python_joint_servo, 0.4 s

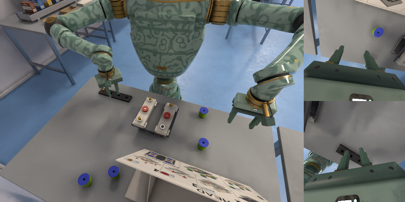R joints 86 51 -95 124 107 -99 64, 385 -198 103, 2 1 -100, 65 -76 1, 31. L joints 113 61 -115 99 124 -94 56, 479 360 167, 1 1 -100, -13 -99 -1, 62. Torso joints 353. Base. Camera 855 129 655, -63 -17 -76, -24 97 -3
right.servo_j([1.504, 0.888, -1.654, 2.160, 1.871, -1.730, 1.112])
right.gripper.move(0.031)
left.servo_j([1.965, 1.057, -2.007, 1.723, 2.165, -1.634, 0.983])
left.gripper.move(0.062)
torso.move(0.353)
base.move(0.000, 0.000, 0.000)

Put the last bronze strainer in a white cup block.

right.servo_j([1.396, 1.221, -1.668, 2.340, 1.728, -1.644, 0.941])
